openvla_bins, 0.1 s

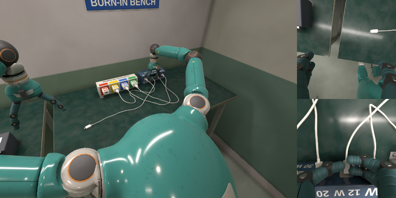R 34 -158 1101, -5 79 61, -86 28 -43, 4, tips 0 -11 130, 12 8 130, -12 11 131. L -404 62 518, -1 79 61, 81 -35 47, 126, tips 0 75 145, 12 -74 147, -12 -74 147. Base. Camera 600, 2 -79 -62

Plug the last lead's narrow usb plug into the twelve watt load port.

128 128 128 128 128 128 0 128 128 128 128 128 128 128 128 128 128 128 128 128 128 128 255 128 128 128 128 128 128 128 128 128 128 128 128
